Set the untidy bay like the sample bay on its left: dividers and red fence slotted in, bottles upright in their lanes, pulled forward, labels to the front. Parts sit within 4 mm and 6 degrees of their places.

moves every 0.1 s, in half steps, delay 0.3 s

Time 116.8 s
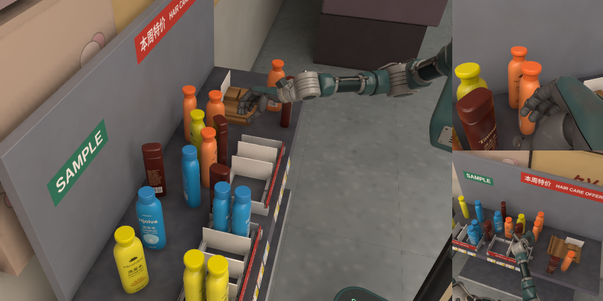C541 R518695522449582473433482573026t515526625i521567626m504567626r488568622l472570609e639666537

hold
hold
B500499500
B503496500
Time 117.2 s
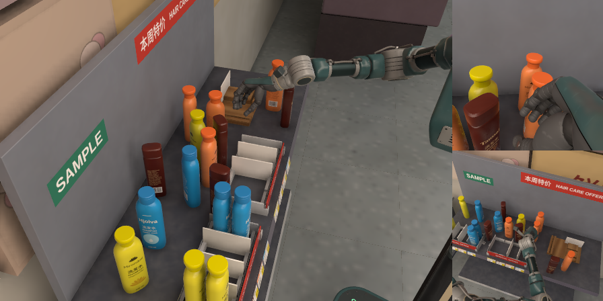C541 R517692523455584469425484565026t515526625i521567626m504567626r488568622l472570609e638662540

B508490500
B514482500
B519474500
B524467500
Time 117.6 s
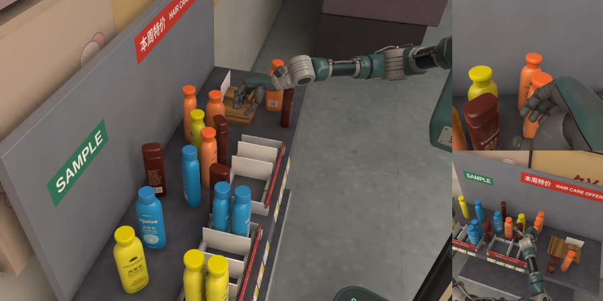C541 R517692524455584469425484565026t515526625i521567626m504567626r488568622l472570609e638662542

B529461500
B533456500
B535452500
B537449500
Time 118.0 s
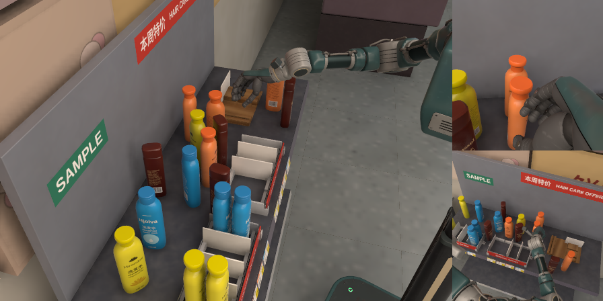C541 R516693541455584469425484565026t515526625i521567626m504567626r488568622l472570609e637662558

B539447500
B540447500
B539447500
B538449500
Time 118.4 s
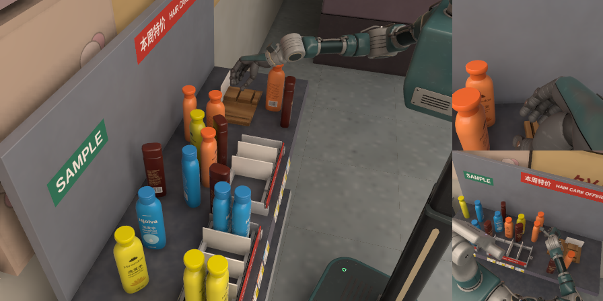C541 R515693567455584469425484565026t515526625i521567626m504567626r488568622l472570609e636662584

B536451500
B533455499
B529459500
B526465500
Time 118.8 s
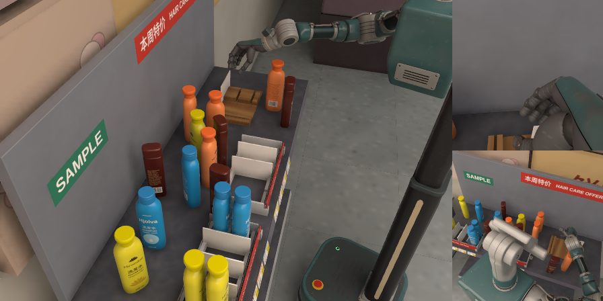C541 R513693594455584469425484565026t515526625i521567626m504567626r488568622l472570609e634662611

B521471500
B516479500
B511486500
B505494500
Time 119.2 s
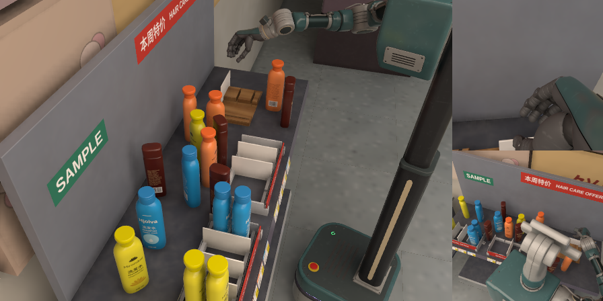C541 R513693613455584469425484565026t515526625i521567626m504567626r488568622l472570609e633662630

hold
hold
hold
hold
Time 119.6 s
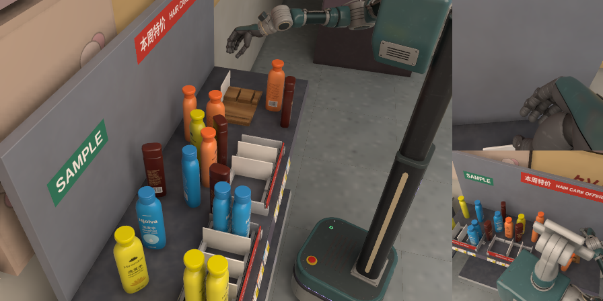C541 R512693617455584469425484565026t515526625i521567626m504567626r488568622l472570609e633662634

hold
hold
hold
hold
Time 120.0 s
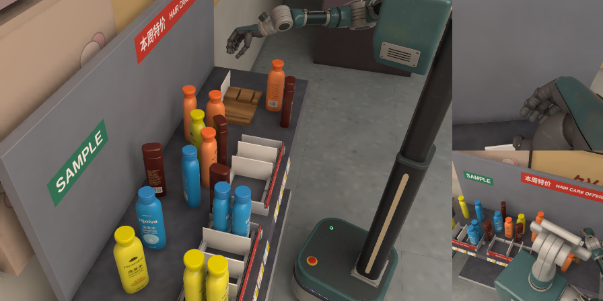C541 R512693617455584469425484565026t515526625i521567626m504567626r488568622l472570609e633662634

R495508499502488496500
R484518500502476492500
R474528507504462488500
R468532505505452485500
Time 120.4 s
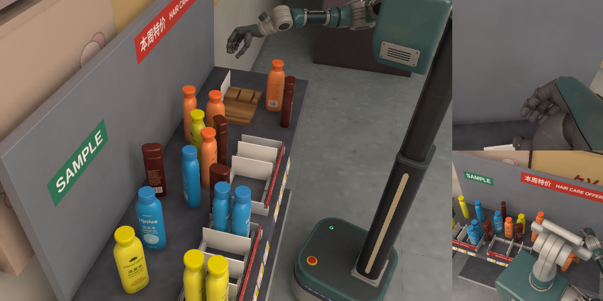C541 R512693617457584468423485562026t515526625i521567626m504567626r488568622l472570609e632661635

R469534507507450484500
R472536508505454485500
R480548502505466490500
R489558497503478493500
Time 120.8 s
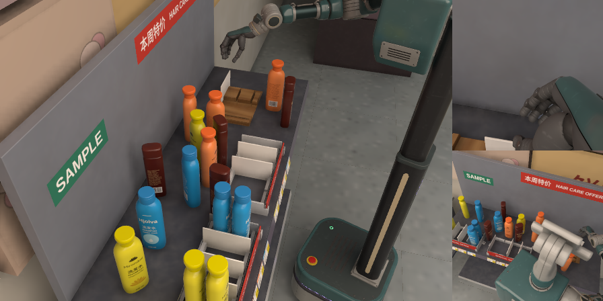C541 R507700619477589460407491536026t515526625i521567626m504567626r488568622l472570609e622651637

R499556494502488496500
R500542496
R502522496
R502508496
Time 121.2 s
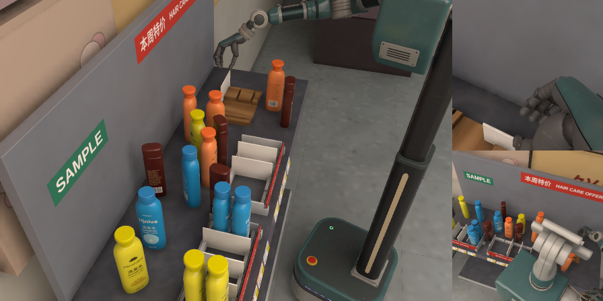C541 R504711620489591459402496518026t515526625i521567626m504567626r488568622l472570609e613652632

hold
hold
hold
hold
hold
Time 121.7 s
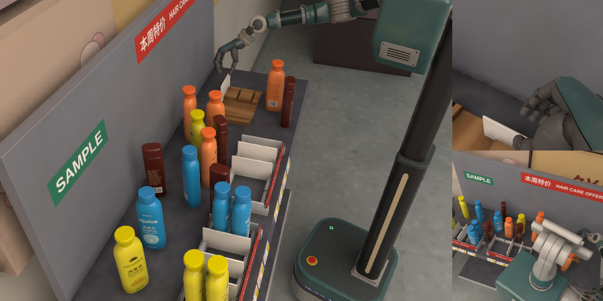C541 R504715620489591459402496518026t515526625i521567626m504567626r488568622l472570609e613654630

R501498495
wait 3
R506520499
R509542499498500501500
R508550498
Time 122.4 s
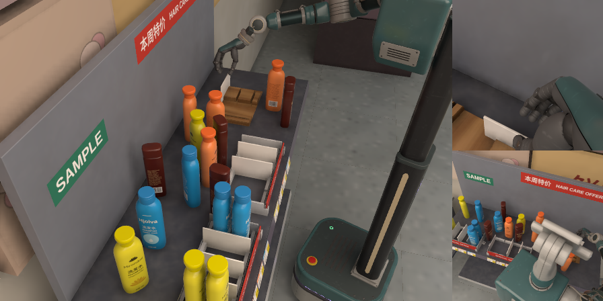C541 R504714620489591460402496518026t515526625i521567626m504567626r488568622l472570609e613654630

R502542496t500505500i500495500m500497500r500497500l500497500
R502526496501500502500t500507500i500493500m500494500r500495500l500495500
R502514496r500495500l500495500
Rt500503499i500496499m500499499r500495500l500495500
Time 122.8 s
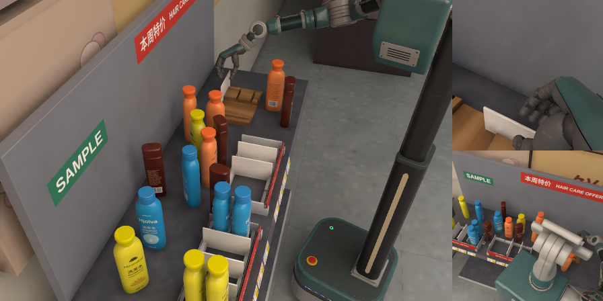C541 R505722620488590459402496518026t515526625i521567626m504567626r488568622l472570609e612658627

Rt501508498i500495498m500498499
Rt500501500i500500499m500498500
Ri500501500
hold
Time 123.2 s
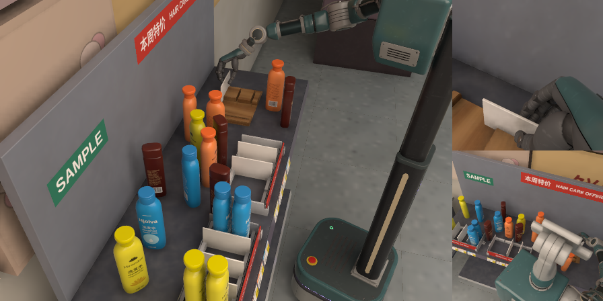C541 R505725620488590459402495518013t515533624i521560626m504562625r488562622l472564609e612659626

hold
hold
hold
hold
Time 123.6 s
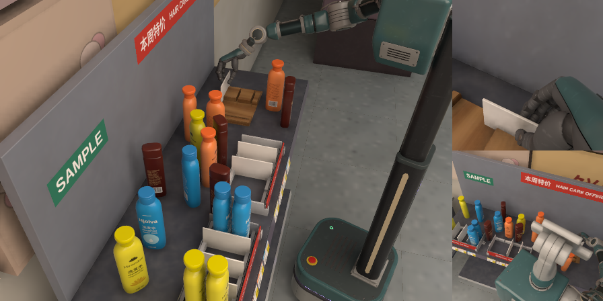C541 R505725620488590459402495518011t515534624i521560625m504560625r488561622l472563609e612659626

hold
hold
Rt500501500m500499500r500499500l500499500
Rt500505500i500496500m500495500r500495500l500494500
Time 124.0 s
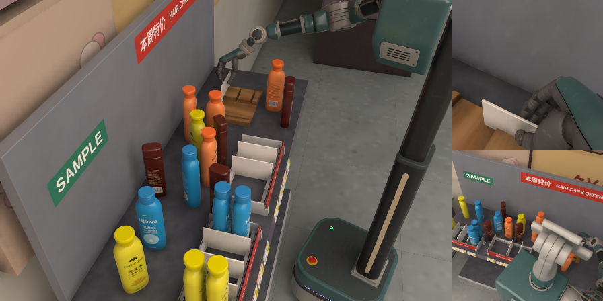C541 R505725620488590459402495518011t515534624i521560625m504560625r488561622l472563609e612659626

hold
Rt500505500i500496500m500495500r500495500l500494500
Rt500505500i500495500m500495500r500495500l500495500
Rt500502500i500495500m500495500r500495500
